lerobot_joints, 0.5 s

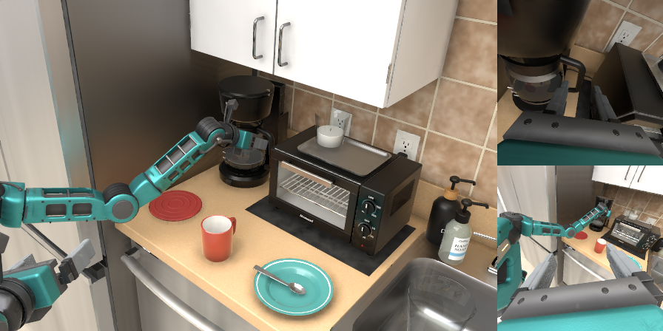R joints 60 32 0 126 -72 87 -16, 326 -106 319, 17 95 -25, 94 -8 33, 94. L joints 73 17 13 51 153 65 24, 696 550 186, 64 61 -47, 73 -68 11, 43. Torso joints 147. Camera 583 -716 838, 6 86 -50, 100 -6 3
{"right_j1.pos": 59.8, "right_j2.pos": 32.2, "right_j3.pos": 0.3, "right_j4.pos": 126.2, "right_j5.pos": -72.1, "right_j6.pos": 86.7, "right_j7.pos": -15.6, "right_grip.pos": 100, "left_j1.pos": 73.0, "left_j2.pos": 16.8, "left_j3.pos": 13.1, "left_j4.pos": 51.2, "left_j5.pos": 152.6, "left_j6.pos": 65.1, "left_j7.pos": 23.7, "left_grip.pos": 46, "t1.pos": 146.6}

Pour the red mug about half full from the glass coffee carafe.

{"right_j1.pos": 59.9, "right_j2.pos": 32.2, "right_j3.pos": 0.2, "right_j4.pos": 126.2, "right_j5.pos": -72.1, "right_j6.pos": 86.7, "right_j7.pos": -15.5, "right_grip.pos": 100, "left_j1.pos": 68.2, "left_j2.pos": 15.1, "left_j3.pos": 19.5, "left_j4.pos": 50.9, "left_j5.pos": 148.1, "left_j6.pos": 47.8, "left_j7.pos": 22.4, "left_grip.pos": 46, "t1.pos": 146.5}
